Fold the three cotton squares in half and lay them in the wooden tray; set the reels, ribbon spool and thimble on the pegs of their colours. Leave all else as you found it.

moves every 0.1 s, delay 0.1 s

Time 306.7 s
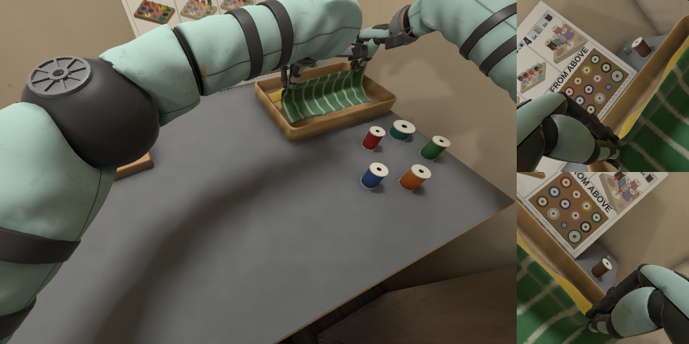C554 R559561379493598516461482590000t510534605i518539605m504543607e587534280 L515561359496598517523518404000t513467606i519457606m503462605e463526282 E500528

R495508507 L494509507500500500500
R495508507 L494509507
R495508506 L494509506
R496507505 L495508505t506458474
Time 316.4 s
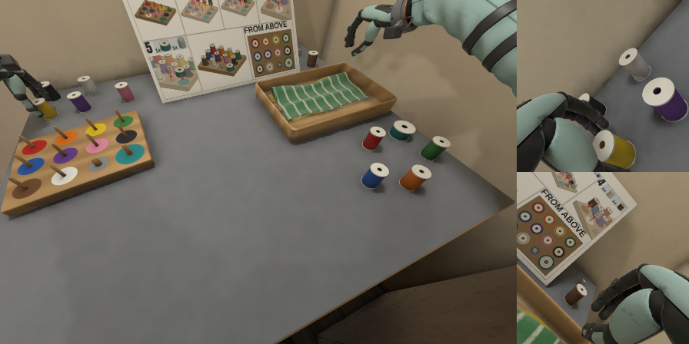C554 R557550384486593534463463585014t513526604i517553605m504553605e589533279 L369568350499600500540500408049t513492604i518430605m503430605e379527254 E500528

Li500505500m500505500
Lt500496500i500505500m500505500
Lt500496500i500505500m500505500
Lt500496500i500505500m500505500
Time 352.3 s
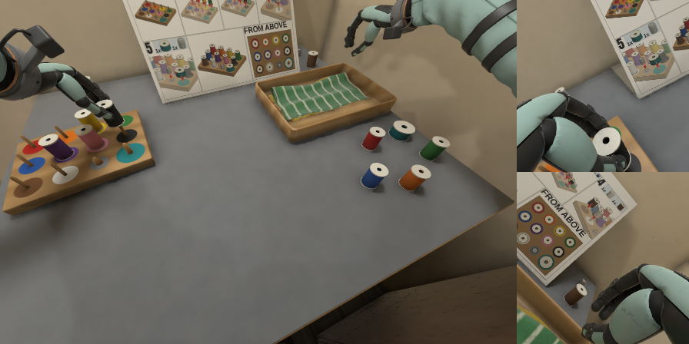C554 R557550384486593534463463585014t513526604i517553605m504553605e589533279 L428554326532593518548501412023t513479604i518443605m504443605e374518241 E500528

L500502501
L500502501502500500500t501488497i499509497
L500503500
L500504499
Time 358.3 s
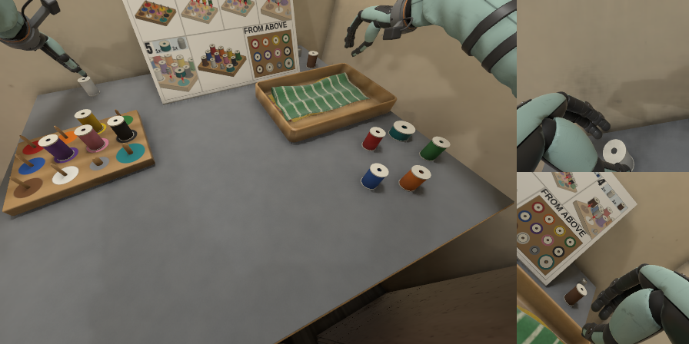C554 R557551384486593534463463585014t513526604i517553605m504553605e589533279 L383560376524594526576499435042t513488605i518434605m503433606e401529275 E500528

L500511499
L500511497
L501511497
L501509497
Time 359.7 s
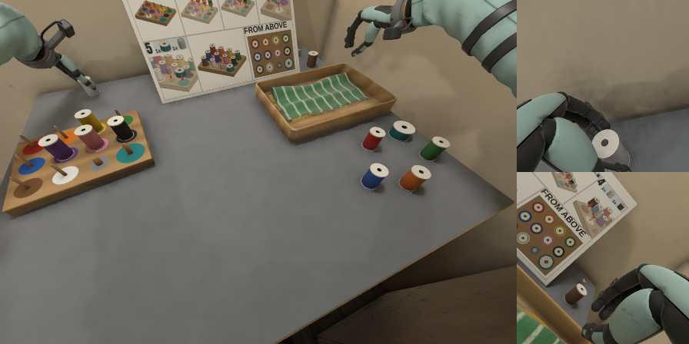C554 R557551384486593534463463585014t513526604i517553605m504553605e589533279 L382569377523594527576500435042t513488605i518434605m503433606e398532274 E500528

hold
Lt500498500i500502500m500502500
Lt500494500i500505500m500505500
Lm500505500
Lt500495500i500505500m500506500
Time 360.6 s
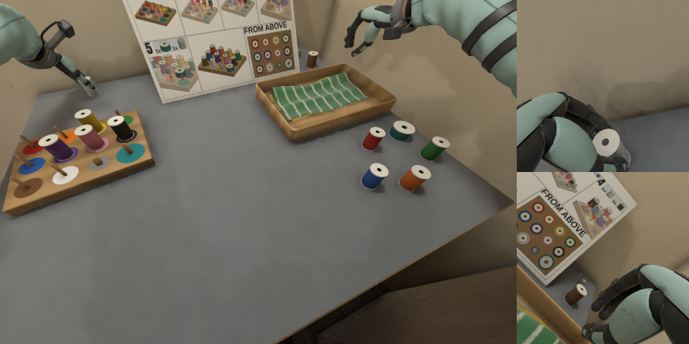C554 R557551384486593534463463585014t513526604i517553605m504553605e589533279 L382569376523594527576500435025t513480605i518443606m503443606e398532274 E500528

Lt500495499i500502500m500502499
Lt501489497i499505498m501504498
Lt501487497
Lt500489497
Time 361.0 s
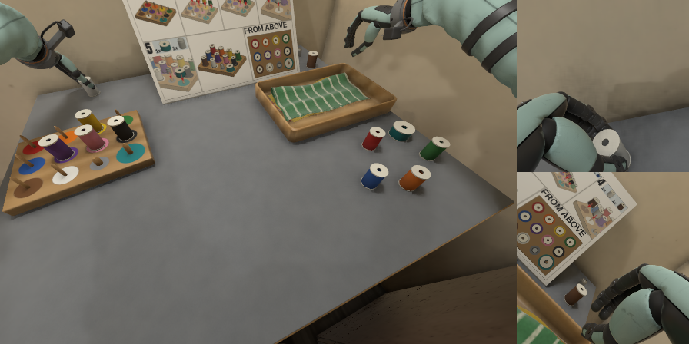C554 R557551384486593534463463585014t513526604i517553605m504553605e589533279 L382569376523594527576500435024t513479605i518444605m503443606e398532274 E500528

Li500506499
hold
hold
L501488497
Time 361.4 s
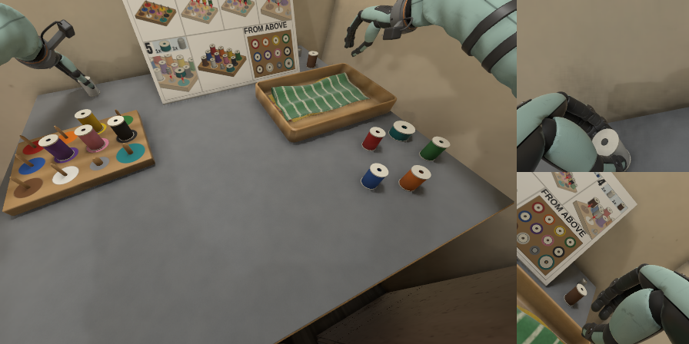C554 R557551384486593534463463585014t513526604i517553605m504553605e589533279 L382569376523594527576500435023t513479604i518444606m504443606e398532274 E500528

L502476495
L504466490
L506462484
L509467477500501500500e484482483
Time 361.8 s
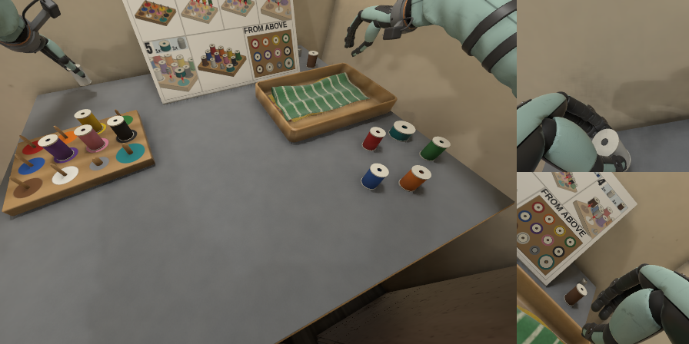C554 R557550384486593534463463585014t513526604i517553605m504553605e589533279 L383556373523594527576500435023t513479604i518444606m504443606e395526271 E500528

L511476471500504500500t501488497i499507498m500506498
L512486466500509500500t501487497i499508498
L513493462499513500500t502486497
L514497459499515500500
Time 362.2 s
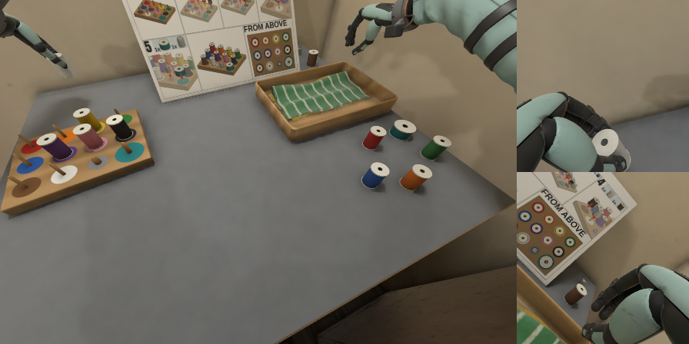C554 R557550384486593534463463585014t513526604i517553605m504553605e589533279 L388549359525594525568502427023t513479604i517444605m504443606e383521257 E500528

L515497458499515500500
L515497458499515500500t501486496
L515498458498516500500
L515498460498516500500
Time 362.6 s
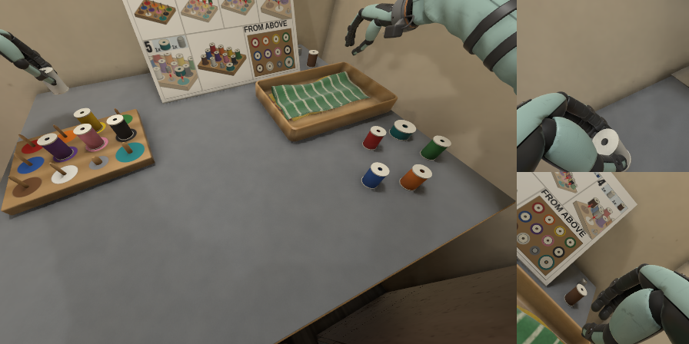C554 R557550384486593534463463585014t513526604i517553605m504553605e589533279 L394549343528594520553502415023t514479605i517443606m504443606e375520244 E500528

L515499462499515499500
L515499463499515499500
L514499464499516500500
L514499464499516499500
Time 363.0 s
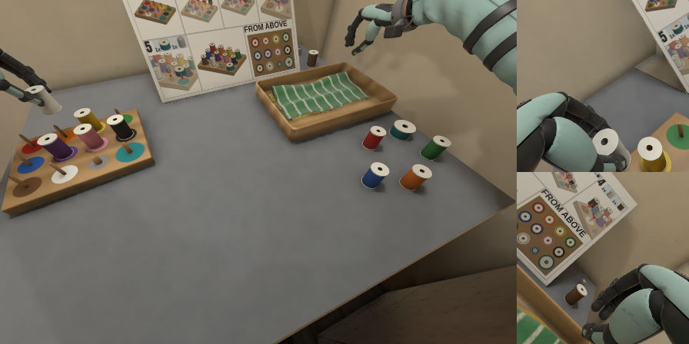C554 R557550384486593534463463585014t513526604i517553605m504553605e589533279 L400549327531594513532502405023t514479604i517443606m504443606e370519230 E500528

L514499465499515499500
L514499465499515500500
L514500466499515499500
L512504470499510499500t500487497
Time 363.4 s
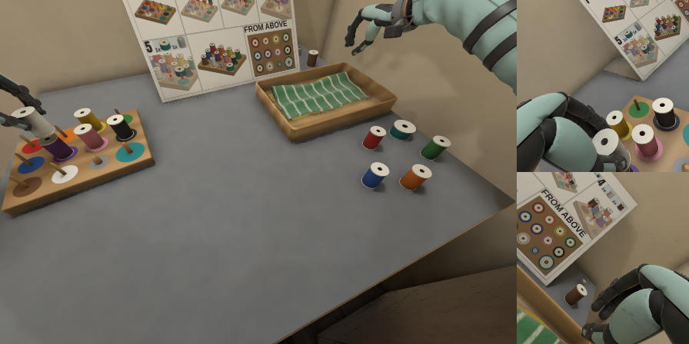C554 R557550384486593534463463585014t513526604i517553605m504553605e589533279 L406549311533594505510502401023t514479604i517443606m503443606e368518218 E500528

L510507474499505500500
L508508480e499503489
L506507486
L503504492t500489497i500507498
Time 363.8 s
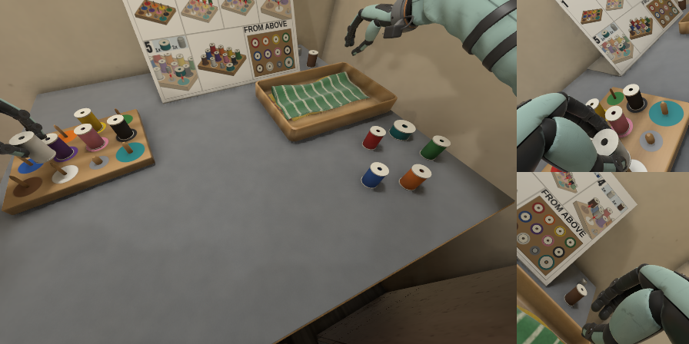C554 R557550384486593534463463585014t513526604i517553605m504553605e589533280 L410553301533594503503501400023t513479605i517444606m504443606e368519208 E500528

Lt500491498i500506498m500505498
hold
Lt500490498
Li500505499m500504499
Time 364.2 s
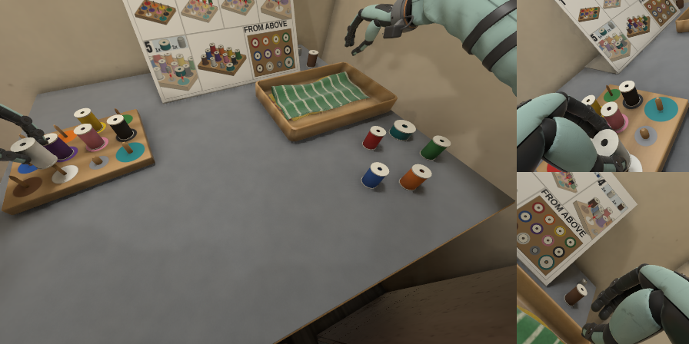C554 R557550384486593534463463585014t513526604i517553605m504553605e589533279 L410554300533594502503501400023t513479605i518444605m503443605e368519207 E500528

hold
L500498500
L500498501
hold
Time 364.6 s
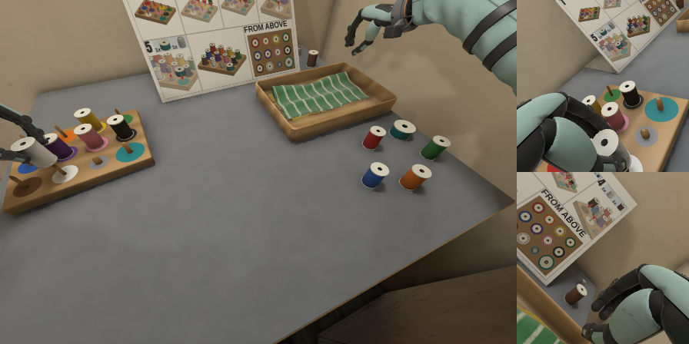C554 R557550384486593534463463585014t513526604i517553605m504553605e589533280 L410554301533594502503501400023t513479605i518444605m503443606e368519208 E500528

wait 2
L501499499
L501500499499501500500
L501502499499501501500
L500503499
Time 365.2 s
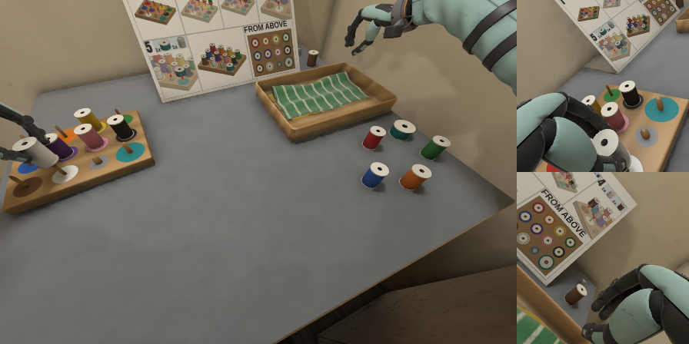C554 R557550384486593534463463585014t513526604i517553605m504553605e589533280 L410554301533594501503500400023t513479605i518444605m503443606e368519208 E500528

L501503499
L501503499
L500503499
L500503499
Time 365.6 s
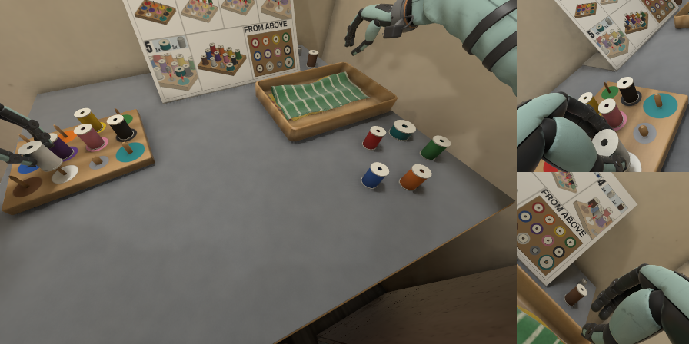C554 R557550384486593534463463585014t513526604i517553605m504553605e589533279 L410556301533595501502500400023t513479605i518444605m503443606e368519208 E500528

L501503499
L501503499
L500504499
L500504499
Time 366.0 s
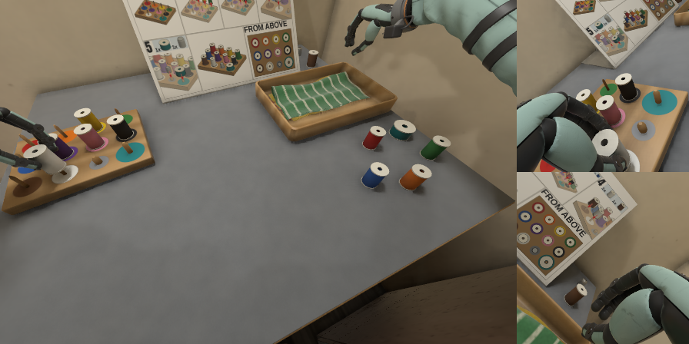C554 R557550384486593534463463585014t513526604i517553605m504553605e589533279 L410558301533595501502500400023t513479605i518444605m503443606e368519208 E500528

L501503499
L501503499
L500503499
L500503499
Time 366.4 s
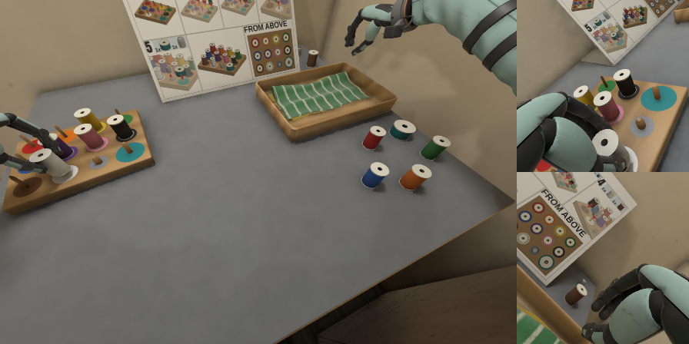C554 R557550384486593534463463585014t513526604i517553605m504553605e589533279 L410561301532595501502500400023t513479605i518444605m503443606e368519208 E500528

L501503499
L501503499
L500502499
L500500499
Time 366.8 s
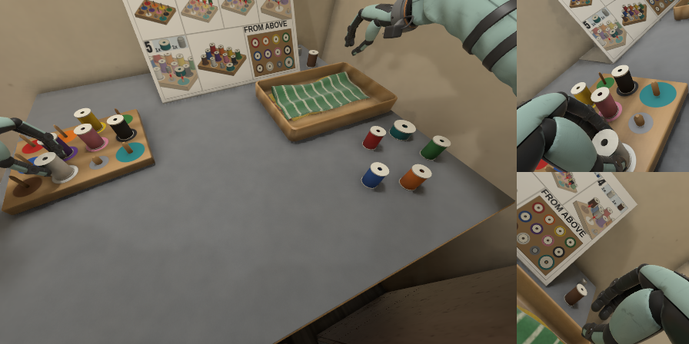C554 R557550384486593534463463585014t513526604i517553605m504553605e589533279 L410563301532595501502500400023t513479605i518444605m503443606e368519208 E500528

Lt501489497i500506498m500505498
Lt501487497i500507498
Lt501486496i499508498m500506498
Lt501493498i499504499m500503499
L500499498t500501500i500499500m500500501
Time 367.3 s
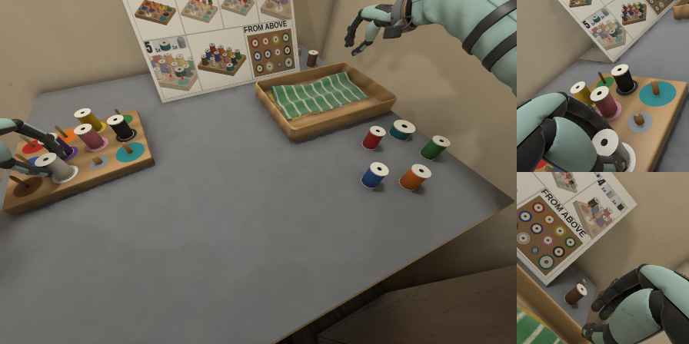C554 R557550384486593534463463585014t513526604i517553605m504553605e589533280 L410563301532595501502500400023t513479604i518444605m503443605e368519208 E500528

Lm500499500
Lt500501500i500498500m500498500
Lt500502500i500498500m500497500
Lt500503500i500497500m500497500
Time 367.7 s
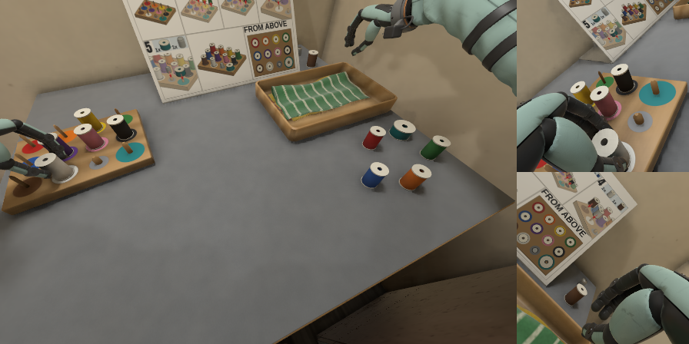C554 R557550384486593534463463585014t513526604i517553605m504553605e589533280 L410563301532595501502500400027t513481605i518442605m503442606e368519208 E500528

Lt500504500i500495500m500493500
hold
Lm500493499
L500498500
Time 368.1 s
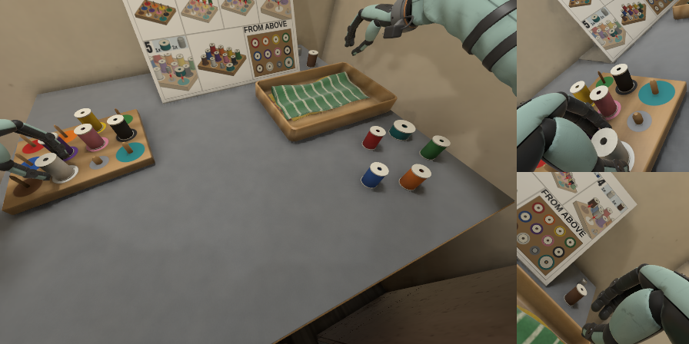C554 R557550384486593534463463585014t513526604i517553605m504553605e589533280 L410563301532595501502500400035t513485604i518437605m504438605e368519208 E500528

L500495500
L499491500
L500488499m499498501
L501485498
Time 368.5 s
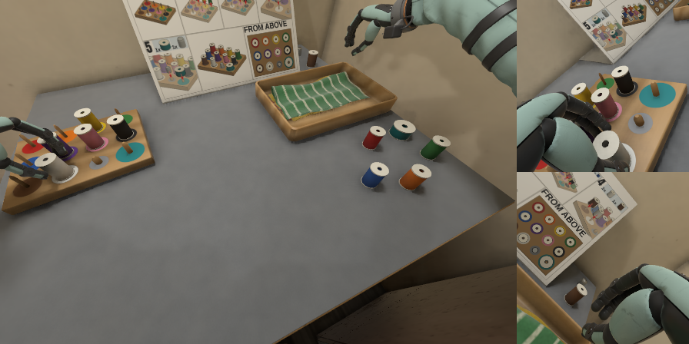C554 R557550384486593534463463585014t513526604i517553605m504553605e589533279 L410561301532595501502500400037t513485604i518436605m504434604e368518208 E500528

L501483499m500502501
L500483498m500503500
L498484494
L497484490
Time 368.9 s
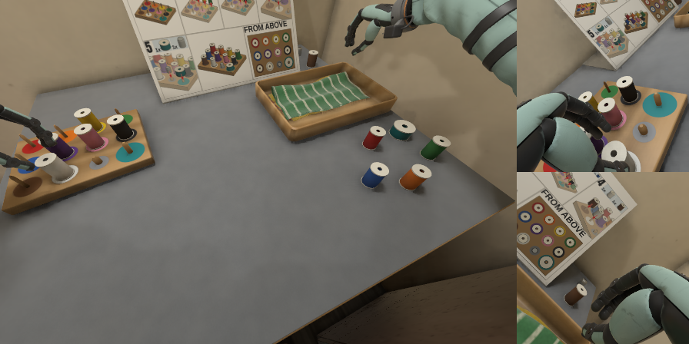C554 R557550384486593534463463585014t513526604i517553605m504553605e589533279 L410555300532595501502500400037t513485604i518436605m503435605e368518207 E500528

L495480486m500501500
L495477484e500503491
L495478484
L496482487499499500500
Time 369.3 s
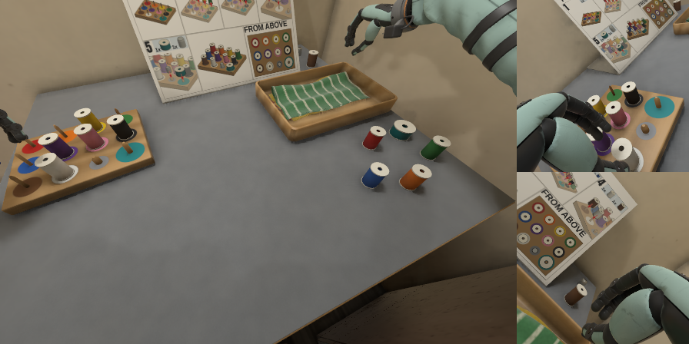C554 R557550384486593534463463585014t513526604i517553605m504553605e589533280 L408546294532595501502500400036t513485604i518436605m503436605e368519201 E500528

L497486490
L498490493
hold
hold
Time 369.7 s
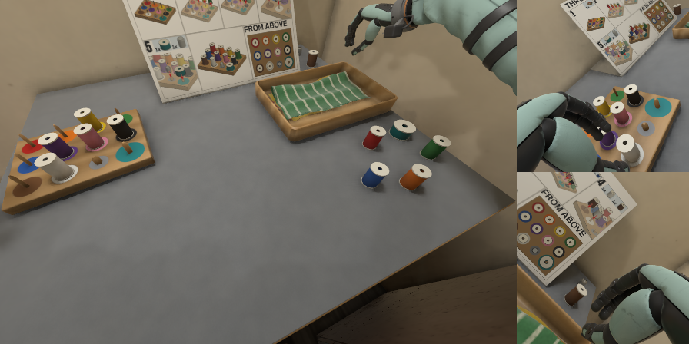C554 R557550384486593534463463585014t513526604i517553605m504553605e589533280 L406541291532595501503500400036t513485604i518436605m503436605e369519199 E500528

hold
hold
R503498497 B500500501
R505498496 B500500503
R507499496501501500500 B500499505
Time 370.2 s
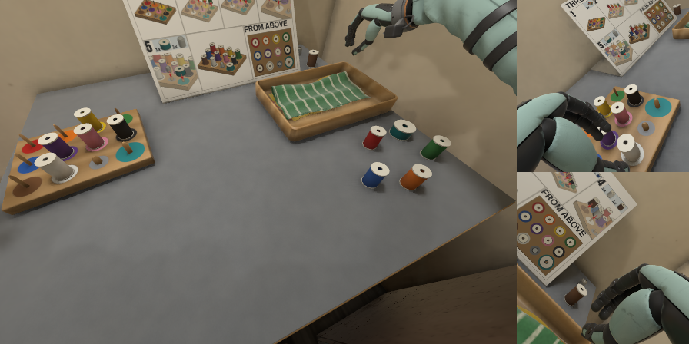C554 R557550384486593534463463585014t513526604i517553605m504553605e589533279 L406541291532595500503499400036t513485604i518436605m503436605e369519199 E500528

R509499495 B501499506
R513498493500502500500 B501499508
R514499493500502500500 B501498510
R516498492500502500500 B501498512
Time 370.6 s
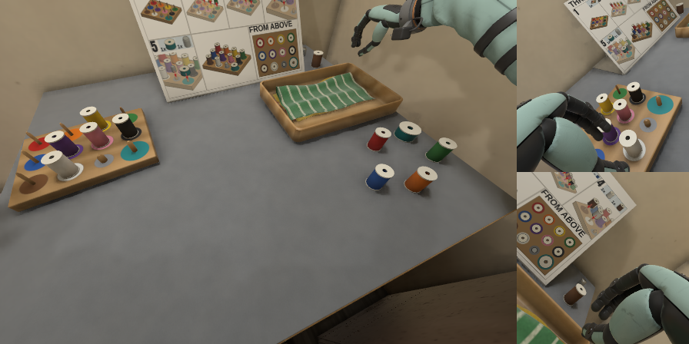C554 R562550382487593535465462586014t513526604i517553605m504553605e594533277 L406541291533595500503499400036t513485604i518436605m503436605e369519198 E500528

R518498490500503500500 B501498513
R520498489500503500500 B501498514
R522499489500503500500e513498490 B502498516
R523499488500504500500 B502498518
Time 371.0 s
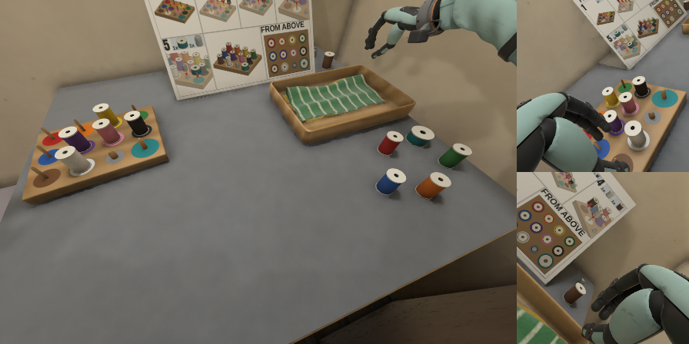C554 R569550379488593536468462587014t513526604i517553605m504553605e599533273 L406541291533595500503499400036t513485604i518436605m503436605e369519199 E500528

R525499487499504500500 B502497519
R526499485499504500500 B502497519
R527498484500504501500 B502497520
R528498484500504500500 B502497521
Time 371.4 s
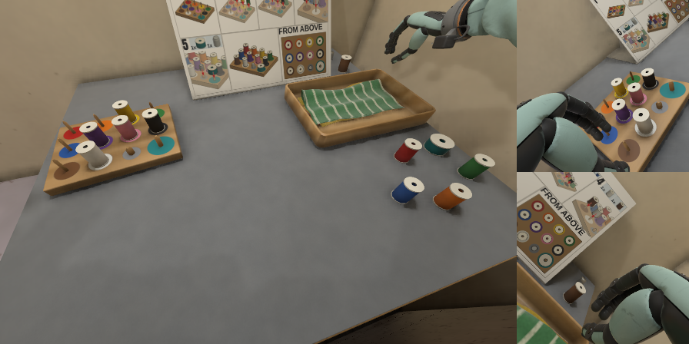C554 R581550373490593536474463589014t513526604i517553605m504553605e609532266 L406542291533595500503499400036t513485604i518436605m503436605e369519198 E500528

R528498483500504500500 B502497522
R528499481500505500500 B502497523
R529498480500505500500 B502497524
R529498480499505500500 B502497524
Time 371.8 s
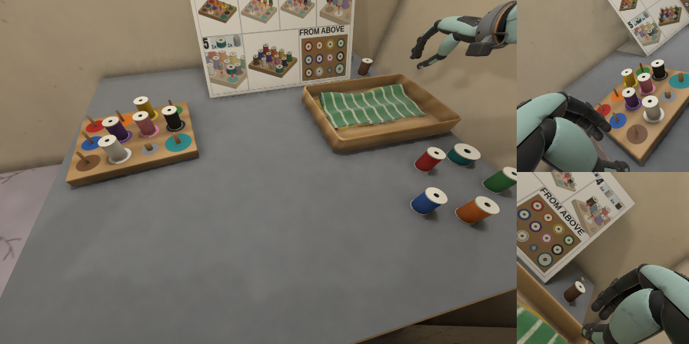C554 R592550367493592537480462590014t513526604i517553605m504553605e615531258 L406542291533595500503499400036t513485604i518436605m503436605e369519199 E500528

R528499480499505500500 B502497524
R528499479500504500500 B502496524
R528499478500504500500 B502496524
R528498478500505500500 B503497523
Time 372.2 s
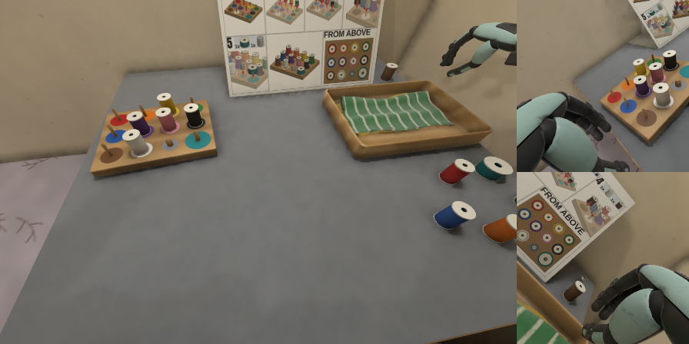C554 R607550357496593538487462592014t513526604i517553605m504553605e622529247 L406542291533595500503499400036t513485604i518436605m503436605e369519198 E500528

R526498478500505501500 B503497523
R525499479499505500500 B502497523
R525498478499505500500 B502497522
R523497478500504500500 B502497521
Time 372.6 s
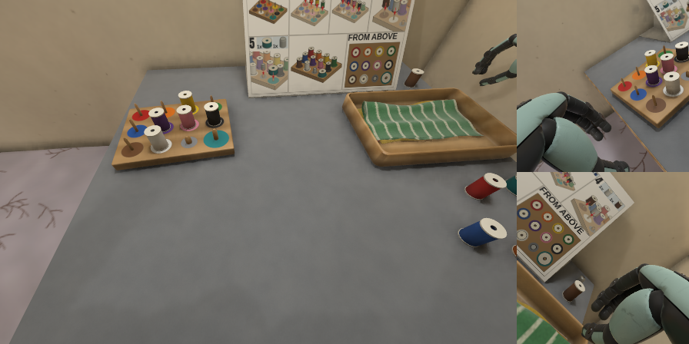C554 R618550348499593538494462592014t513526604i517553605m504553605e626526236 L406542291532595500503499400036t513485604i518436605m503436605e368519198 E500528

R522499479500504500500 B502497521
R521499480499504500500 B502497520
R518499480499503500500 B502497518
R517499481500503500500 B501498517
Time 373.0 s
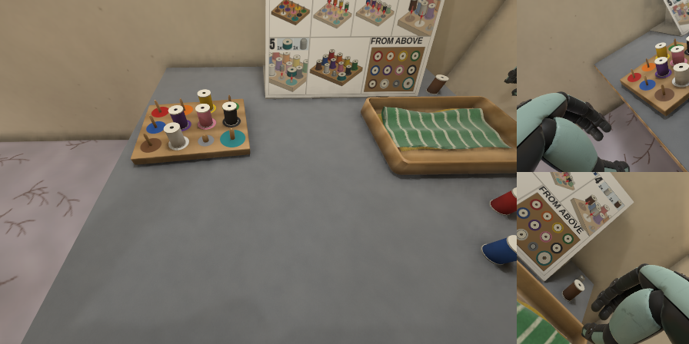C554 R628550339501593537500463593014t513526604i517553605m504553605e627522227 L406542291532595500503499400036t513485604i518436605m503436605e368519199 E500528

R516498482500503500500 B501498516
R514497483500503500500 B501498515
R513498486500503500500 B501498514
R511499487500503500500 B501498512
